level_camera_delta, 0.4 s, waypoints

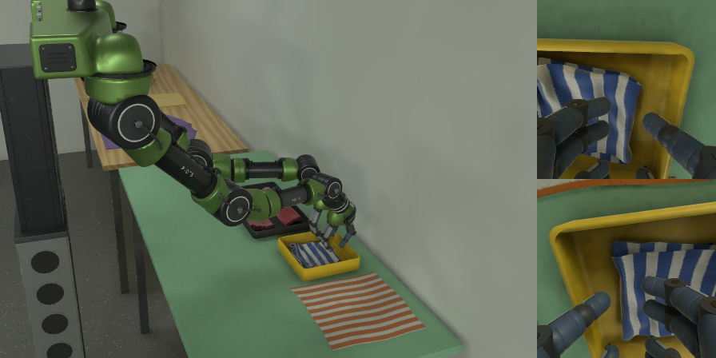R 240 946 1541, -6 99 11, -94 -1 -35, 27, tips 0 -23 145, 12 22 146, -12 21 146. L 214 947 1611, 3 99 -12, 95 1 32, 28, tips 0 23 146, 12 -22 147, -12 -22 147. Base. Camera 1014, 1 43 90, 100 -3 0

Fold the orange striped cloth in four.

R500485500500500500501t500499500i500500500m500500500 L500484500501500499501t500500500i500500500m500499500 B500500500
